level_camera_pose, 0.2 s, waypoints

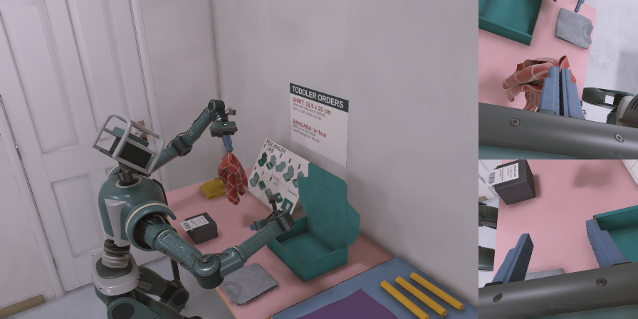R 18 859 1302, -36 53 77, 90 -1 43, 66. L -92 653 1586, 24 72 -65, -85 -17 -50, 2. Base. Camera 1055, -3 41 91, 100 8 0
R505715576464553577590499543066 L477663646524572435415483450002 B500500500

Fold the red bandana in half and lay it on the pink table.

R504715575 L472646656526572435413487452000 B500499500
